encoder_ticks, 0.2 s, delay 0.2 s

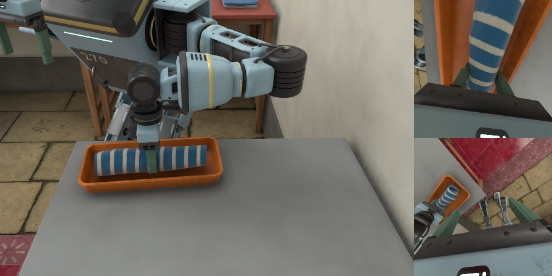R joints 155 3 -84 82 -60 101 -97, 429 52 290, 0 0 -100, 0 -100 0, 110. L joints 124 75 -90 135 -90 90 0, 378 320 43, 0 0 -100, 86 52 0, 51. Torso joints 298. Base. Camera 952 737 616, -73 -35 -59, -43 90 0
3806,2086,1095,2980,1361,3198,947,110,3453,2907,1028,3579,1020,3074,2051,51,298,0,0,2048

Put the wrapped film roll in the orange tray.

3806,2085,1095,2980,1361,3198,947,110,3424,2910,1015,3606,984,3050,2076,68,298,0,0,2048
